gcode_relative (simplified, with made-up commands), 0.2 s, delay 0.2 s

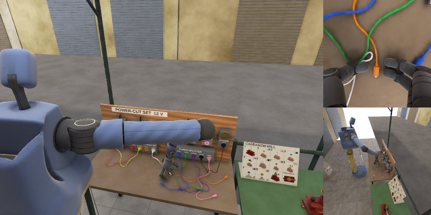R 556 -542 5, 4 13 -99, -94 34 0, 36, tips 0 -32 158, 15 27 160, -15 26 160. Base. Camera -585 -667 1197, 88 12 -46, 13 -99 -1

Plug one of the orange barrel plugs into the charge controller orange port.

G91 G1 X0.5 Y0.2 Z2.8 A0.0 B0.0 C0.0 S31.7
M100 (thumb) 0.0 1.2 -0.3
